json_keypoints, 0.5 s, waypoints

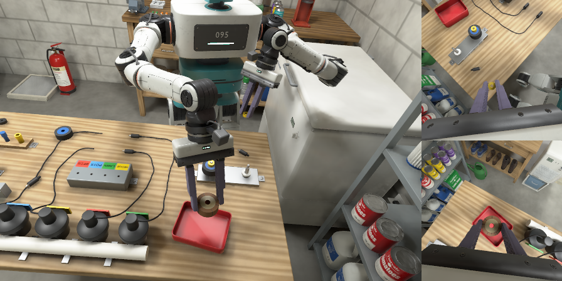R 711 -169 123, 37 4 -93, 10 -100 -1, 54. L 365 53 112, 20 -28 -94, -82 -57 0, 21. Base. Camera 1045 -279 647, -70 22 -68, 23 97 7
{"right": {"points": [666.3, -174.4, 234.3, 707.5, -132.6, 123.3, 714.8, -206.2, 122.9]}, "left": {"points": [341.3, 87.1, 224.7, 348.8, 41.5, 112.1, 382.0, 64.7, 112.2]}, "base": [0.0, 0.0, 0.000]}

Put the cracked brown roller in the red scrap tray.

{"right": {"points": [672.1, -179.9, 194.8, 714.0, -143.3, 83.8, 720.2, -206.9, 83.6]}, "left": {"points": [341.6, 87.2, 224.7, 357.2, 47.3, 112.1, 373.6, 58.8, 112.1]}, "base": [0.1, 0.0, 0.000]}
